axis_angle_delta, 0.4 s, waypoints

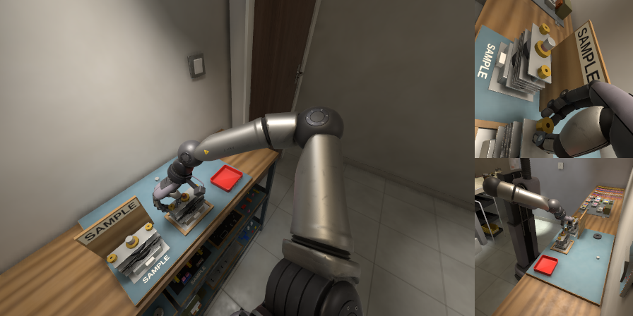R 460 -111 122, 0 -1 -100, 42 91 -1, 16, tips 13 25 104, 20 53 105, 6 53 105, -8 34 55. Base. Camera 110 -59 583, 54 -51 -67, -69 -73 0

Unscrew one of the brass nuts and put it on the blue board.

position: 0.1 -0.1 0.0; rotation: 0.01 0.01 1.00 54.8; gripper: 0.0; thumb: 0.0 0.9 -0.3; index: -0.1 -0.5 -0.2; middle: -0.1 -0.6 -0.1; ring: 0.0 0.0 -0.4
base: 0.0 0.0 0.0
